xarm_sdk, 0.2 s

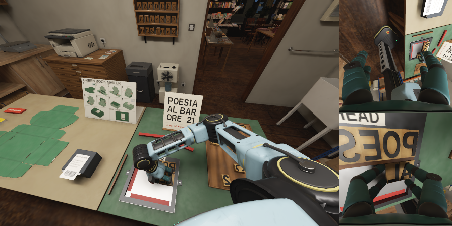R 298 -81 38, -19 -28 -94, -53 -78 34, 41, tips 19 -29 131, 19 28 131, -19 28 131, -19 -28 131. L 245 433 349, 0 -39 -92, 72 -64 27, 112, tips 19 66 131, 19 -66 131, -19 -66 131, -19 66 131. Base. Camera 126 -33 655, 65 -30 -70, -42 -91 0
right.set_servo_cartesian([297.9, -81.2, 38.1, 160.4, 0.0, -34.4])
right.set_gripper_position(310)
right.move_thumb(18.6, -28.6, 130.7)
right.move_index(18.6, 28.3, 131.0)
right.move_middle(-18.6, 28.4, 130.9)
right.move_ring(-18.6, -28.4, 131.0)
left.set_servo_cartesian([245.0, 433.4, 349.1, 163.6, 16.4, 43.5])
left.set_gripper_position(850)
left.move_thumb(18.6, 66.1, 131.0)
left.move_index(18.6, -66.1, 131.0)
left.move_middle(-18.6, -66.1, 131.0)
left.move_ring(-18.6, 66.1, 131.0)
base.move(0.0, 0.0, 0.0)

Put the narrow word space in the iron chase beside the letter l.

right.set_servo_cartesian([300.1, -77.4, 39.8, 160.8, 0.1, -34.4])
right.set_gripper_position(312)
right.move_thumb(18.6, -28.1, 130.7)
right.move_index(18.6, 28.5, 131.0)
right.move_middle(-18.6, 28.6, 130.9)
right.move_ring(-18.6, -28.2, 130.9)
left.set_servo_cartesian([245.2, 433.7, 349.0, 163.6, 16.4, 43.5])
base.move(-0.1, 0.3, 0.0)
